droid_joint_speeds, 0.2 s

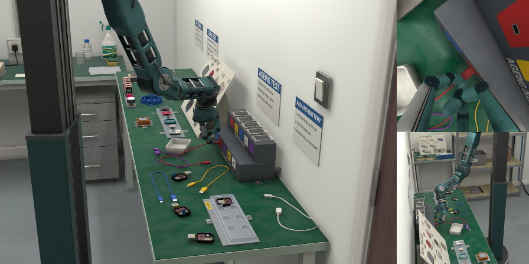R joints -47 19 62 35 -64 87, 368 359 53, 25 6 -97, 55 -83 10, 7, tips 0 -9 147, -18 -11 99, -5 3 148. Torso joints 836. Base. Camera 293 -1477 775, 1 94 -35, 100 -1 1

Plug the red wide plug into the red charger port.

[-0.03, -0.05, 0.07, -0.01, 0.00, 0.04, 0.96, 0.000, 0.010, -0.012, 0.000, 0.000, 0.000, 0.000, 0.000, 0.000, 0.000, 0.000, 0.000, 0.00]
